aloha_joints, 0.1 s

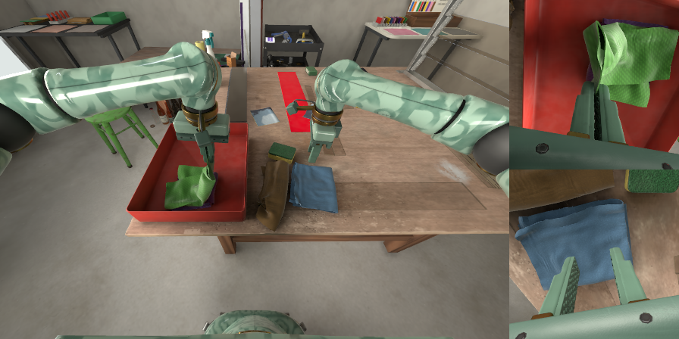R joints 97 34 -85 88 123 -113 11, 559 -174 122, -1 0 -100, 99 -17 -1, 34. L joints 105 29 -89 100 132 -119 -68, 503 122 165, 1 8 -100, 0 100 8, 3. Torso joints 246. Base. Head 0 50. Camera 183 0 496, 64 0 -77, 0 -100 0
[1.831, 0.504, -1.550, 1.744, 2.298, -2.081, -1.193, 0.03, 1.690, 0.587, -1.484, 1.537, 2.152, -1.972, 0.189, 0.31, 0.246, 0.000, 0.000, 0.000, 0.002, 0.873]

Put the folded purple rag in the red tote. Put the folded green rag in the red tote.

[1.810, 0.498, -1.543, 1.743, 2.273, -2.063, -1.197, 0.01, 1.690, 0.587, -1.484, 1.537, 2.151, -1.972, 0.189, 0.31, 0.246, 0.000, 0.000, 0.000, 0.003, 0.873]
